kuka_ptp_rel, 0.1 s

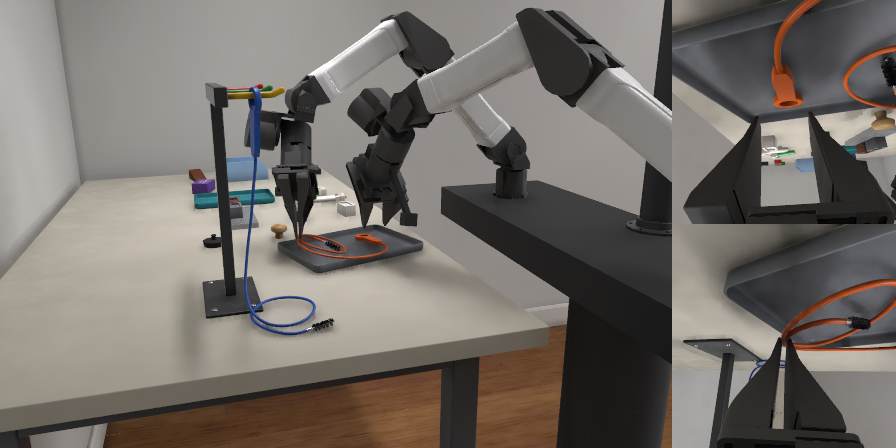R joints 4 43 79 46 50 -69, 527 -190 45, 12 65 -75, -98 22 3, 4. L joints 54 53 63 27 73 -21, 382 -197 53, 12 -64 -76, 99 17 1, 40. Camera 643 805 331, -18 -95 -26, -98 19 -3

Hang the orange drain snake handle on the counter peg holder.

R: GRIP(1.8)
L: PTP_REL {A1 0.03, A2 1.64, A3 -2.01, A4 0.79, A5 0.69, A6 0.59}
